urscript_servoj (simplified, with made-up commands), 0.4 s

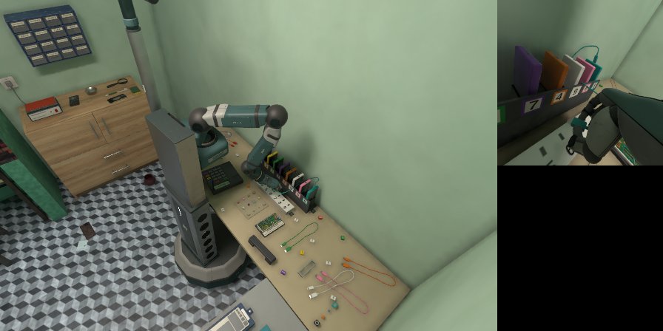R joints 53 72 133 -71 25, 305 -279 79, 32 0 -95, 29 -95 10, 3, tips 18 34 107, 18 60 108, 6 45 63. Torso joints 806. Base. Camera -452 -838 1249, 48 49 -73, 73 -69 1
servoj([0.9261, 1.2640, 2.3147, -1.2410, 0.4407])
rq_move(246)
set_thumb([0.018, 0.034, 0.107])
set_index([0.018, 0.060, 0.108])
set_middle([0.006, 0.045, 0.063])
set_torso([0.806])
set_base([0.000, 0.000, 0.0000])

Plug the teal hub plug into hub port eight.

servoj([0.9451, 1.1192, 2.3054, -0.9902, -0.0745])
rq_move(255)
set_thumb([0.021, 0.058, 0.091])
set_index([0.023, 0.038, 0.092])
set_base([0.000, 0.000, 0.0001])
